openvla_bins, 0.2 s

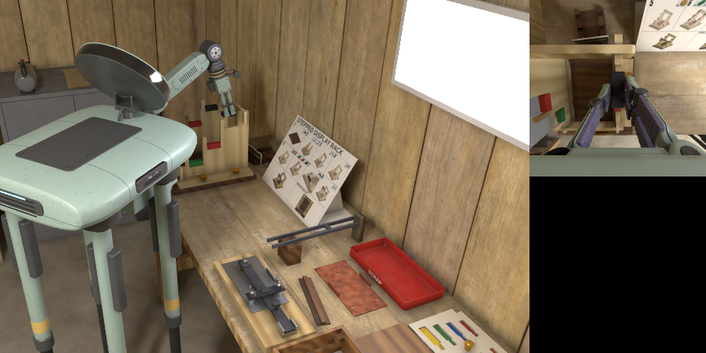R -144 -259 2030, 20 80 56, 42 45 -79, 21. Base. Camera 1051, 4 -88 -48

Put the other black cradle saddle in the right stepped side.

135 128 131 128 128 128 27 128 128 128
